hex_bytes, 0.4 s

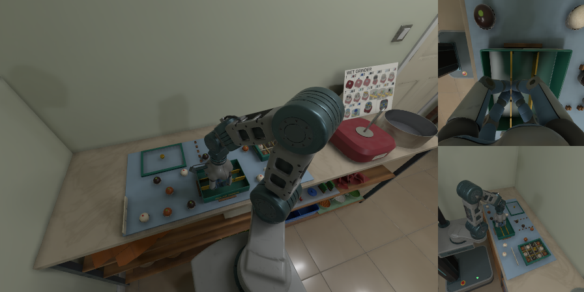R -4 649 395, -1 100 0, 46 0 89, 3, tips 0 -11 156, 11 0 157, 0 11 156, -11 0 157. Base. Camera 705, 0 73 69, 100 0 0

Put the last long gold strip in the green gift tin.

7FC804820800800800FFF80080080080080080080080080080080080D800800800
